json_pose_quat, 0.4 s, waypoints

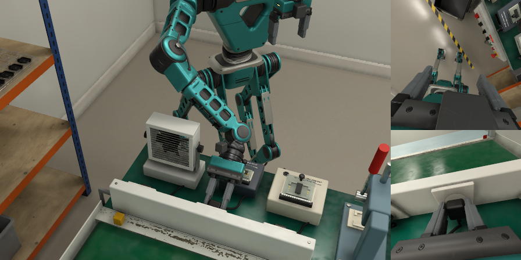R 628 -402 818, 62 -63 -46, -71 -70 0, 36. L 344 -36 1095, 0 0 -100, 0 -100 0, 94. Camera 1281 -762 1741, -68 31 -66, 41 91 1
{"right": {"position": [0.628, -0.402, 0.818], "rotation": [0.200, 0.789, -0.330, 0.479], "gripper": 0.036}, "left": {"position": [0.344, -0.036, 1.095], "rotation": [0.001, 1.000, 0.001, 0.001], "gripper": 0.094}}

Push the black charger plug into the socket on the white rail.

{"right": {"position": [0.629, -0.404, 0.813], "rotation": [0.184, 0.808, -0.339, 0.446], "gripper": 0.034}, "left": {"position": [0.345, -0.037, 1.094], "rotation": [0.000, 1.000, 0.001, 0.000]}}
